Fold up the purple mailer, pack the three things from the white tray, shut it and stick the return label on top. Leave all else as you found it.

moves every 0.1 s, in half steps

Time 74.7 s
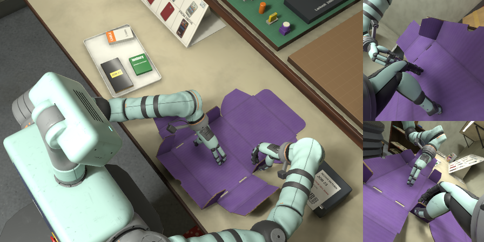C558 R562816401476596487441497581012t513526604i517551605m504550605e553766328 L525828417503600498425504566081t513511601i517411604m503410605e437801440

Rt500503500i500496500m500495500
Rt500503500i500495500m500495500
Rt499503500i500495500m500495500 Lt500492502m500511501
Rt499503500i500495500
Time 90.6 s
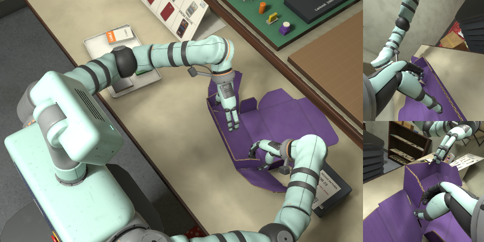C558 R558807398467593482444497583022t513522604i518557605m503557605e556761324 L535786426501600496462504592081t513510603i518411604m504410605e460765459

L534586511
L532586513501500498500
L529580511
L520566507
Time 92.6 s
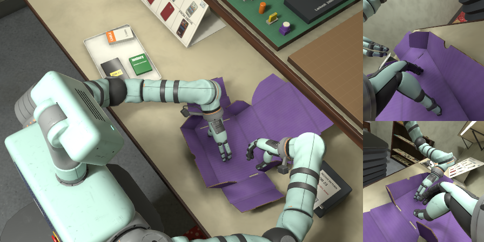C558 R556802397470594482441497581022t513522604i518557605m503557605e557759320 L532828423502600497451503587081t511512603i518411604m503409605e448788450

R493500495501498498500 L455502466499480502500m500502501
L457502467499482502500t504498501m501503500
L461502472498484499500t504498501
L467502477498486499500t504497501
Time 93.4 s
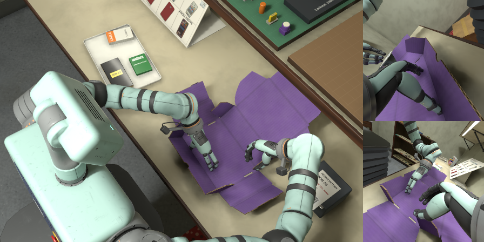C558 R556803396471594482440497580022t513522604i518557605m503557605e557759319 L519828413503600498434504575081t512511603i518411604m503411605e434794451

Lt506496501m501500501
L496512499t506496502
hold
Lt506496502
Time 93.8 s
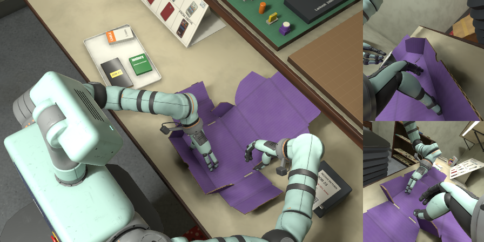C558 R555803396471594482440497580022t513522604i518557605m503557605e557759320 L519828413503600497434504575081t512511603i518411604m503411605e434795450

hold
Lt507495502m501500502
hold
R498496499
Lt507495501
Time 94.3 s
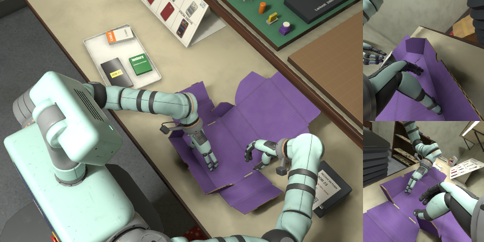C558 R555802396471594482440497580022t513522604i518557605m503557605e557759320 L519828413504600497434504575081t512511603i518411604m503411606e434795450

Lt508495501
Lm502500500
hold
Lt508494502
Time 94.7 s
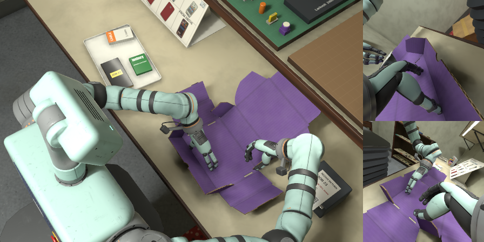C558 R555802396471594482440497580022t513522604i518557605m503557605e557759319 L519828413503600498434504575081t512511603i518411604m504410605e434795450

L496514495499498502500t508494502
hold
Lt509494502m501500501
hold
Lt509493503
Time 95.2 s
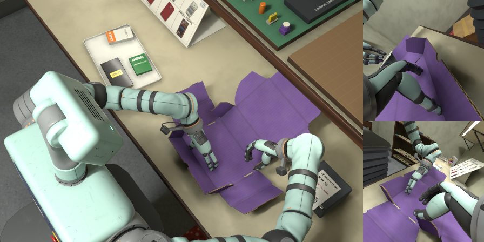C558 R555802396471594482440497580022t513522604i518557605m503557605e557759319 L519828413503600497434504575081t512512603i518411604m504411605e434795450

hold
Lt510493502
Rt500498500i500502500m500502500 Lt510493502
R489492492506504499500t500493500i500506500m500506500 L493510495m501499500
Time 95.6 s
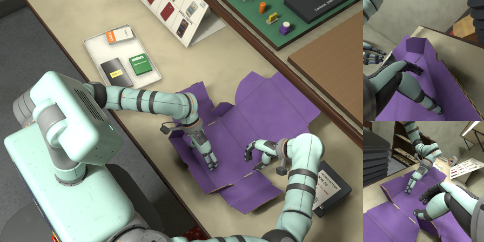C558 R555802396471594483440496580024t513521604i518558605m503558605e557759319 L519828413503600497434504575081t512511603i518411604m504410605e434795450

R478486482513508499500 L490504493
R473484476518508498500 L480502483
R471484475520508499500 L471502475m500501500
R470486477519508501500 L467502470
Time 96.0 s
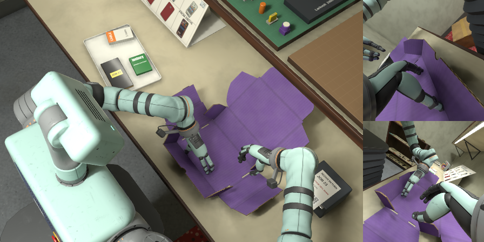C558 R550799391472596498445486583035t512516604i518563605m503563605e557762307 L515828409502600498434503575081t516509604i518411604m504410605e432796450

R472488478517508500500 L465502470t505495501m499501500
R472492478517508500500 L472502478t504496501
R470496477517508500500 L480504483t503497501
R470498477516508499500 L490500490t502498501
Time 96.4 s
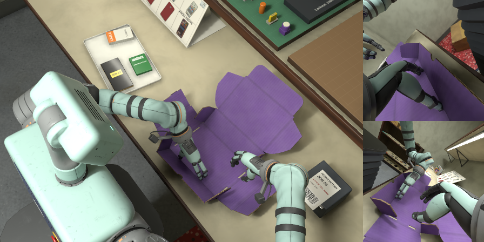C558 R544798387473596511450477583035t512515604i518563605m503563605e554766294 L510828405502600498434503575081t515508604i518411604m504410605e429797450

R470500477516508499500 L500494500
R470502477514508500500 L515494518498496499500t502498500
R470502477514506500500 L531496536498494499500t499500500
R470502477516506499500 L537498545498492499500t497501499e520492502
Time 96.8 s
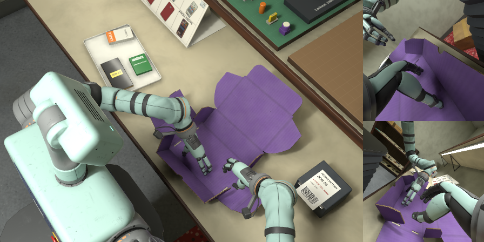C558 R538799383475594523455467583035t512515604i518563605m503563605e550769283 L514827409502600497432504573081t518506605i518411604m504410605e431796451

R470502477516508499500 L538498546500490500500t497502499e522492501
R470502477516508499500 L538498546501492498500t497502499e523490502
R470502477514508500500 L535496544501492498500t497503499e523490502
R467502477514506500500 L524506529t497503499
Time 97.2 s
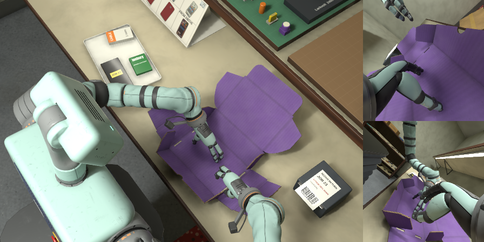C558 R531800377478590537460457581035t512515604i518563605m503563605e543773273 L523828420502600497427504568081t514509603i518411604m504410605e435794451

R469502478516506499500 L508516510
R479500485510504500500 L498514503
R492500494504502501500 Lt496499500
R500500503
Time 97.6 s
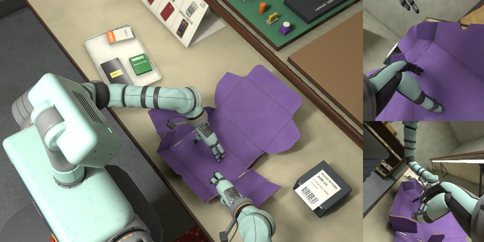C558 R528800374479588544462452579035t512515604i518563605m503563605e538775267 L524828420503600498427504568081t515511603i518411604m503410605e437794451

hold
Lt496499500
Lt495498500
hold
R499498504 Lt494498500m500500501
Lt494497500
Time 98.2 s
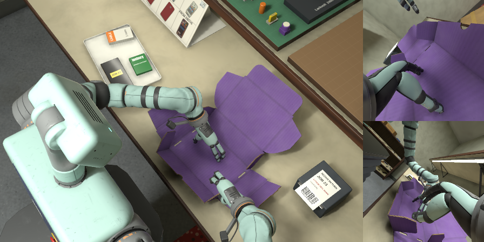C558 R528800375479587544462452579035t512515604i518563605m503563605e538775267 L524828420503600498427503568081t515511603i518411604m503410605e437794451

hold
Lt493496500
Lt493495500
Lt493494501m500501501
Lt492494501
Lm500502501
Lt492493501
hold
Lt491494500
hold
Lt491494500m500503501
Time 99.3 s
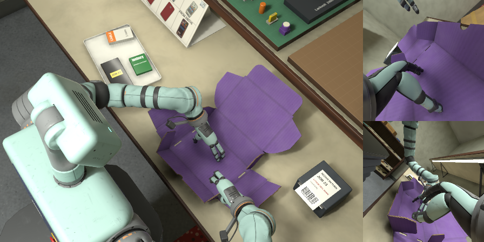C558 R528800375479588544462452579035t512515604i518563605m503563605e538776267 L524828420502600498426503568081t513510603i518411604m503409605e437794451

hold
Lt492495500
hold
hold
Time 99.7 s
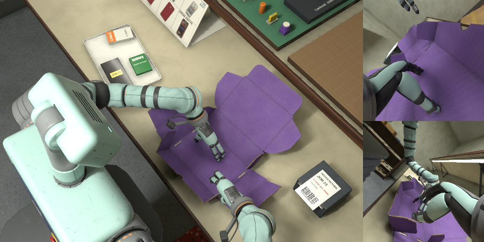C558 R528800375479588544462452579035t512515604i518563605m503563605e538776267 L524828420503600498427503568081t510509603i518411604m503410605e437794451

Lt495496500
Lt497496500m500503500
Lt499497500
Lt500497500
Lt501497501
L496514502t502497501
Lt503497501
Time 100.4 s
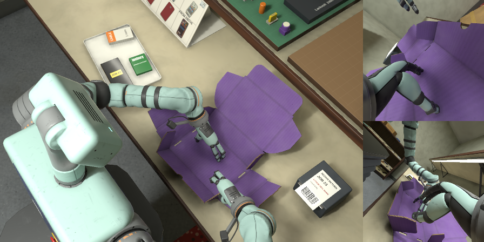C558 R528800375479588544462452579035t512515604i518563605m503563605e538776267 L524828420502600499427503568081t509509602i518411604m504410605e437794451

Lm500503501
Lt504497501
Lt505497501
R499506504500498500500
R504524505500496500500 Lt506498501
R505538506500494500500 Lt507498501
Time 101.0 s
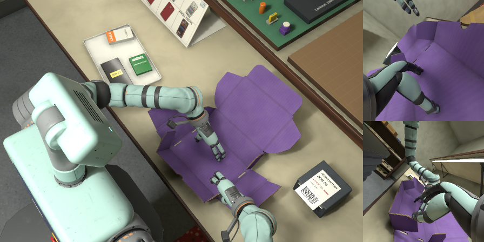C558 R528802375479587544461452578035t512515604i518563605m503563605e538777268 L524828420502600499427503568081t509508602i518411604m504410605e437793451

R507544507500492500500 Lm499503502
R501534516497490498500 Lt508498501
R484506537493486495500
R466490552490480493500 Lt509498500m498503501
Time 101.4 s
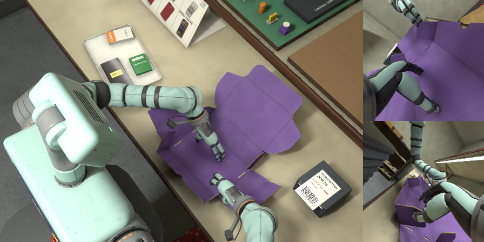C558 R528810379476589540454453576035t512515604i518563605m503563605e539782275 L524828420503600498427503569081t510509603i518411604m504411606e437794451

R454496548487478491500
R448506536485480490500 Lt510498500
R446516525487482491500
R450524516490484490500 Lt510498501
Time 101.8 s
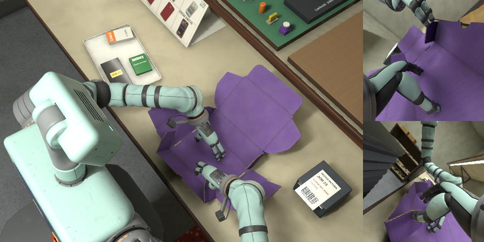C558 R517812388477594527439465571036t512515604i518563605m503563605e545781289 L524828421503600498428503569081t511508602i518411604m504410606e437793451

R460526508491488491500t500501500
R471522504493492495500 Lt510499501
R481518499t501501500 Lt509498500
R488510499500498500500
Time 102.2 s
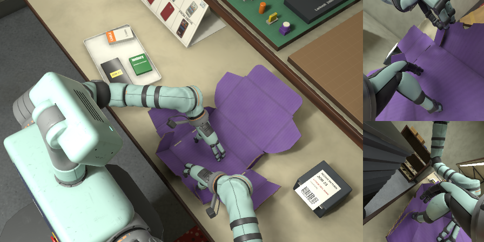C558 R511817388480596521433471569035t512515604i518563605m503563605e545783293 L524828421503600498427503569081t515509602i518411604m503411606e437794451

Rt501501500 Lm499502500
R504492501502502501500
R524474500505506503500 Lt504498501m500502500
R543460494507512507500t501501500
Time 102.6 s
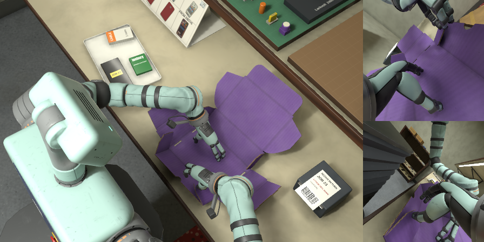C558 R513815388479595523435469569034t513516604i518563605m503563605e545783292 L524828421503600499427503569081t516509602i518411604m503410605e437793451

R558458484512518511500 Lt503498501m500502501
R561462472515522513500
R558472455515524510500t499500500 Lt502497501
R561482462504518508500 Lm500501501
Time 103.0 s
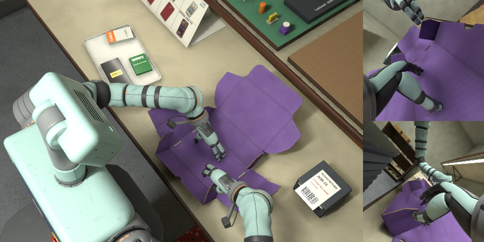C558 R524808384476591534447458574034t513516604i518563605m503563605e543779279 L524828420503600498427503569081t516509603i518411604m503411605e437793451

R570486508482502505500 Lt501498501
R581486555464488502500t500499500 Lm501501501
R584488579454482502500 Lt501497500
R579494582453482501500
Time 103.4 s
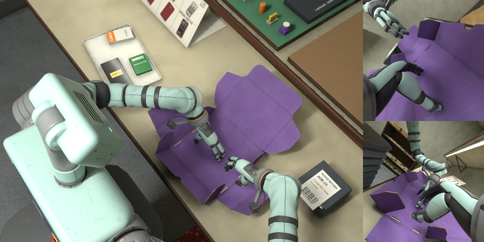C558 R543805389471595514446472579035t513516604i518563605m503563605e553770297 L524828420503600498427503568081t516509603i518411604m503411605e437794451

R572500575454482499500 Lm501500500
R566504563454482499500 Lt499497500
R543502540470488498500 Lt498498501
R514500515490496498500 Lt498498501
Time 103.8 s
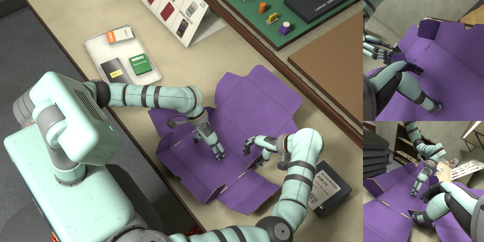C558 R556806401470594482437494577035t513515604i518563605m503563605e554760329 L524828421502600498427503568081t516508602i518411604m503410605e437793451

R500500500 Lm501501501
Lt497497501
hold
Lt497497500
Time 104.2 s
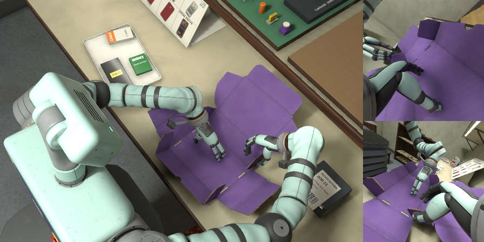C558 R557806402471594480436496577035t513515604i518563605m503563605e554760330 L524828420503600498427503568081t515509603i518411604m503411605e437794451

Lt497497500
Rt500501500i500499500m500499500 Lt496497500
R497512500t500505500i500495500m500495500
R497530500
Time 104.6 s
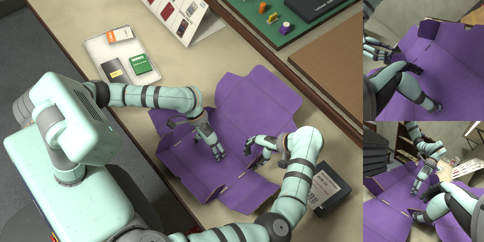C558 R557807402471594480436496577033t513516604i518562605m503562605e554760330 L524828421502600498427503568081t515508603i518411604m503410605e437794451

R497540498t500505500i500495500m500495500 Lt495497500
R497542498t500504500i500494500m500495500
R498530499t500504500i500495500m500495500 Lm501502500
Rt500504500i500494500m500495500
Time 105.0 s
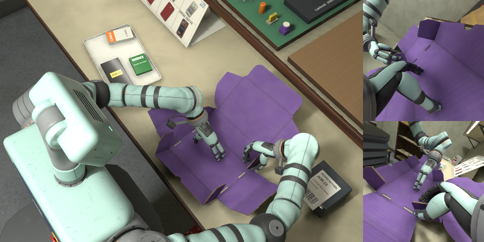C558 R556816401471594480436496577021t513522605i518555606m503555605e552765331 L524828421502600498426503568081t514508602i518411604m503410605e437794451

Rt500504500i500494500m500495500 Lt494497500
Rt500504500i500494500m500495500
Rt500505500i500494500m500495500
Rt500505500i500494500m500495500
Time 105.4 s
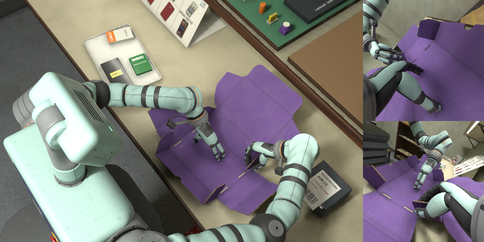C558 R556816401471594480436496577010t513526605i518548606m503549605e552765331 L524828420502600498426503568081t514508602i518411604m503410605e437794451

Rt500505500i500494500m500495500 Lm501503501
Rt500505500i500495499m500495500 Lt493497500
Rt500505500m500495500
Rt500502499i500497499m501499499
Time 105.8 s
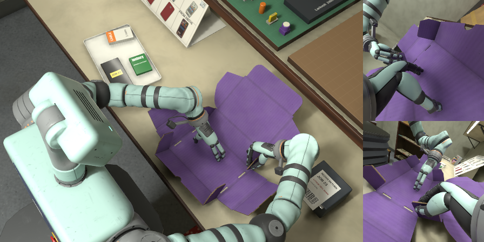C558 R556816401471594480436496577001t513530605i518543606m503545606e552765331 L524828420502600498426503568081t514508602i518411604m503410605e437794451

Rt501515494i499490496m501496497
Rt503525487i498483492m501492495 Lt493497500
Rt504530483i498479489m501490494 Lt492496500m501503501
Rt504529484
Rt504528485m500490495
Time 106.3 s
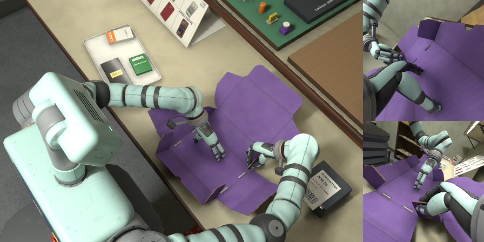C558 R556816401471594480436496577000t513533604i518542605m505544605e552765331 L524828420502600498426503567081t514509602i518411604m503410605e437794451

Rm498490495
hold
Lt492496500m501504501
hold
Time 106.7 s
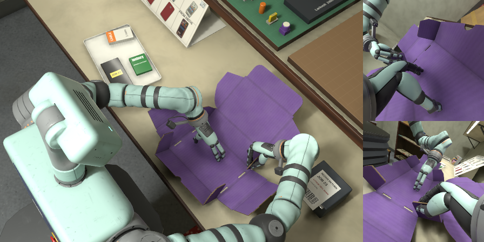C558 R556816401471594480436496577000t512533604i517541605m501543605e552765331 L524828420502600498426503567081t514508602i518411604m503410605e437794451

Lt491496500
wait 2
R491502496507500490500
R481506489513502482500 L496514502498502499500m501504502
R476512486518502478500
